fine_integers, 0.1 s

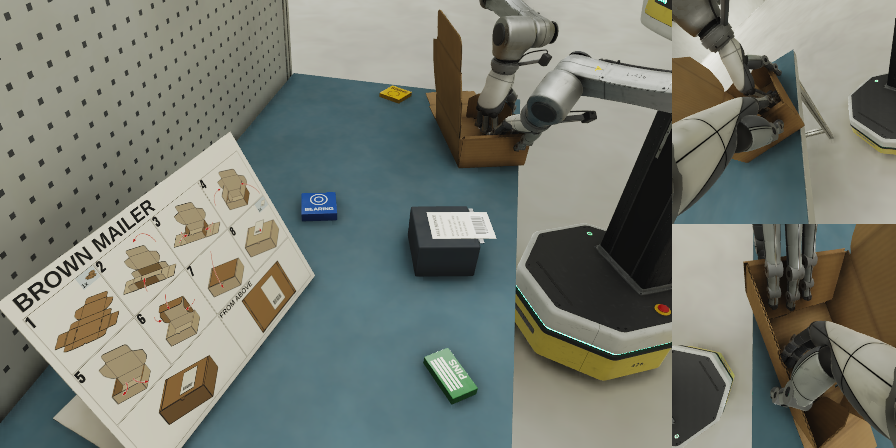R 500 -36 882, -50 -24 -83, 76 35 -55, 41, tips 14 23 133, 25 79 135, 6 80 136, -11 80 131. L 569 154 892, 1 2 -100, 15 99 2, 42, tips 27 -90 113, 35 -144 115, 6 -153 122, -23 -148 115. Base. Camera 1214 1033 1540, -19 -75 -63, -97 24 0
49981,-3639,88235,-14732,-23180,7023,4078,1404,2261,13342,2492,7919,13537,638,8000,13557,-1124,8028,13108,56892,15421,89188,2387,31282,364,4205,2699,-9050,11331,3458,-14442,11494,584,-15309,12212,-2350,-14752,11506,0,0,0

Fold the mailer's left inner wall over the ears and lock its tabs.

49818,-3870,87219,-14620,-22981,7225,5997,1404,2260,13443,2764,10438,13525,752,9340,13861,-1122,8047,13112,57005,15133,89410,2384,31303,393,2490,2823,-9651,10697,3357,-13369,12269,583,-13957,13153,-2299,-14656,11501,-6,7,0
